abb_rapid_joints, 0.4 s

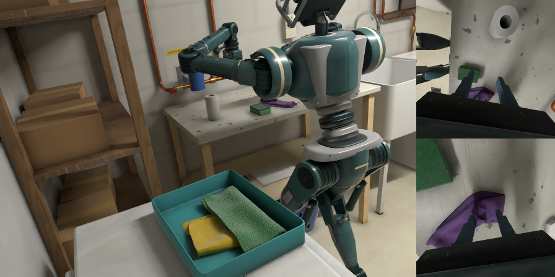R joints 100 23 -104 109 76 -77 0, 456 -44 928, 33 -1 -95, 94 -3 33, 45. L joints 104 40 -82 102 104 -104 -26, 437 159 1071, 1 0 -100, 100 0 1, 49. Torso joints 366. Base. Camera -930 816 1390, 87 -31 -38, -38 -91 -14
T_ROB_R: MoveAbsJ [99.8,23.2,-103.6,109.2,75.9,-77.2,0.4], vmax, fine, tool0;
T_ROB_R: g_MoveTo 44.7;
T_ROB_L: MoveAbsJ [103.7,39.8,-82.2,101.8,103.7,-103.6,-25.8], vmax, fine, tool0;
T_ROB_L: g_MoveTo 49.3;
Set_torso [365.8];
Set_base [0.0,0.0,0.0];

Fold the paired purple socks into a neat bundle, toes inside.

T_ROB_R: MoveAbsJ [103.0,26.5,-100.4,111.4,86.2,-79.1,-9.0], vmax, fine, tool0;
T_ROB_R: g_MoveTo 57.1;
T_ROB_L: MoveAbsJ [103.7,39.8,-82.2,101.9,103.7,-103.6,-25.8], vmax, fine, tool0;
